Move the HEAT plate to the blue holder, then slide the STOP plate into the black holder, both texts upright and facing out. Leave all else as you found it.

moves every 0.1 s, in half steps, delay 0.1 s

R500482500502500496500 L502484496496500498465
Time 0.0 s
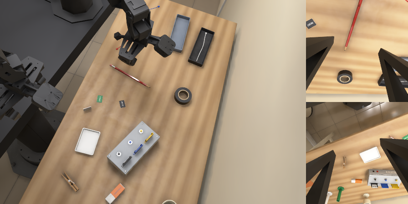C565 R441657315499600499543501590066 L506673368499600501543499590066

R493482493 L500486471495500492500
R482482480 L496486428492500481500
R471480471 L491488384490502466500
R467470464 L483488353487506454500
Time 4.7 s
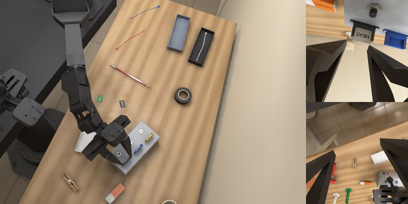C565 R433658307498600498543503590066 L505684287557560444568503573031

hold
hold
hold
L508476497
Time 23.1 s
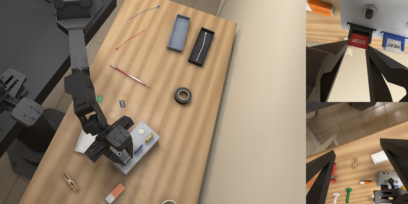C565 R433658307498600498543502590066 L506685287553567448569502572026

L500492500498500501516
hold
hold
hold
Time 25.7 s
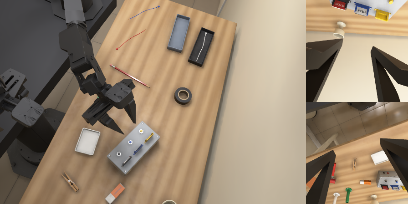C565 R433657307498600498543502590066 L505664305552567448569503573042

done
